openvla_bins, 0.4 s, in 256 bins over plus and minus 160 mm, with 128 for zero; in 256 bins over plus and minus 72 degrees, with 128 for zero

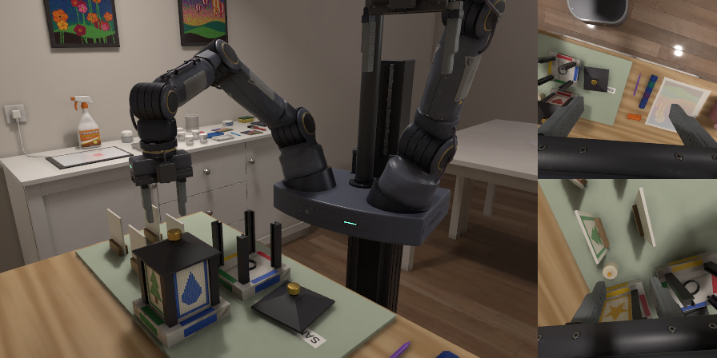R -208 68 822, 2 95 32, 87 -17 46, 55. L 207 -173 615, 1 95 31, 80 18 -58, 110. Base. Camera 479, -1 -95 -31

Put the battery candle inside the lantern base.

113 184 120 128 109 122 129 128 128 128 128 128 128 255 128 128 128
